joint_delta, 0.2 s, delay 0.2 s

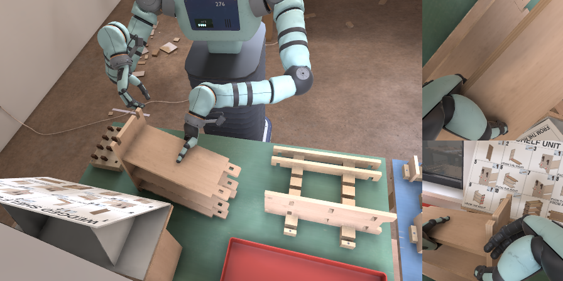R joints 47 30 -6 125 89 -129 115, 491 -128 1108, 11 56 -82, 98 -18 0, 20, tips 13 23 104, 17 55 105, 3 56 105. L joints 66 31 -57 94 43 -73 -86, 632 9 1017, 98 -19 4, 1 25 97, 6, tips 11 -28 104, 15 -47 105, 3 -48 105. Torso joints 266. Base. Camera 991 297 1692, -53 -26 -81, -23 96 -15

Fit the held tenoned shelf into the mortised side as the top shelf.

R425493556507350592351501t500499500m500500500 L501499500500501499500501t500501500i500499500m500499500 B500500500
